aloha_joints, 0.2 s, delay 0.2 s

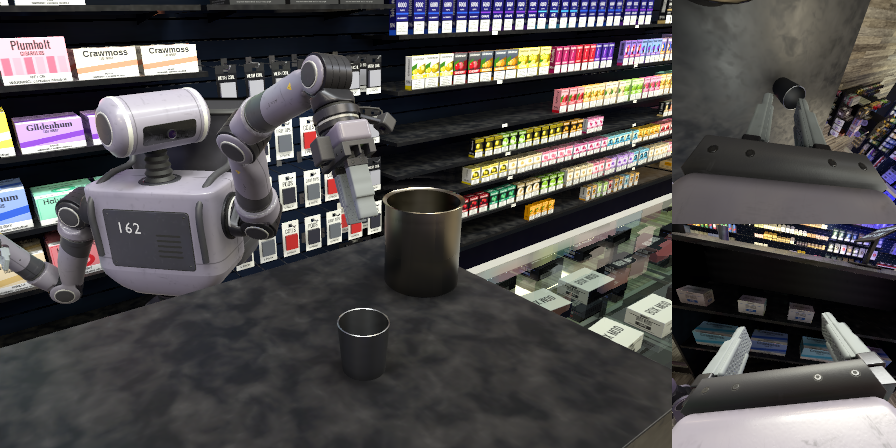R joints -10 24 63 134 -64 88 -53, 294 -341 1149, 67 74 -7, 71 -62 33, 94. L joints 144 6 107 45 44 84 74, 472 566 1378, 39 30 -87, 70 52 50, 30. Torso joints 419. Camera 1142 677 1626, -91 -20 -36, -20 98 -3
[2.508, 0.101, 1.864, 0.793, 0.776, 1.469, 1.285, 0.32, -0.181, 0.417, 1.107, 2.337, -1.111, 1.533, -0.932, 1.00, 0.419]

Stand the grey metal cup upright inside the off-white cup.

[2.413, 0.094, 1.966, 0.830, 0.794, 1.373, 1.272, 0.32, -0.181, 0.417, 1.107, 2.336, -1.110, 1.533, -0.932, 1.00, 0.419]
